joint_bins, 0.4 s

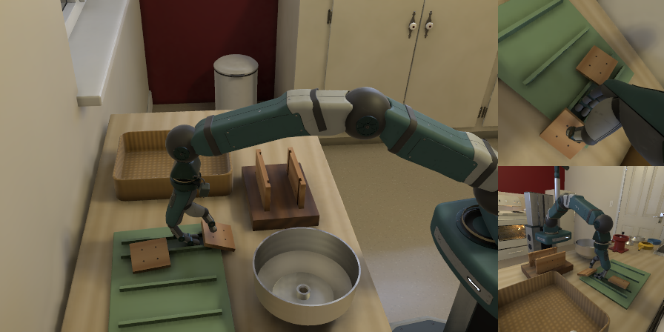R joints 18 56 54 68 -14, 652 -182 39, -58 4 -82, 81 -6 -58, 33, tips 15 23 124, 21 71 126, 4 71 125. Torso joints 480. Base. Camera 774 697 853, -20 -79 -58, -97 24 1

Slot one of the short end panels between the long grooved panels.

129 119 147 118 127 88 128 128 128 128 128 128 128 128 128 128 128 128 128
